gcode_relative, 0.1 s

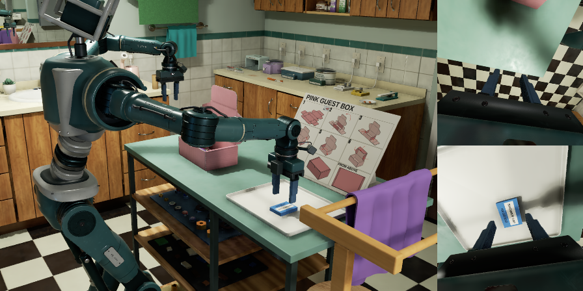R 439 -518 58, 1 1 -100, -1 -100 -1, 63. L 487 276 197, -1 0 -100, -100 2 1, 44. Base. Camera -438 -1459 641, 53 78 -32, 83 -56 0

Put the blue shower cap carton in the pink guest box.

T1 G91 G1 X0.4 Y-0.4 Z-10.0 A0.0 B0.0 C0.2 S63.4
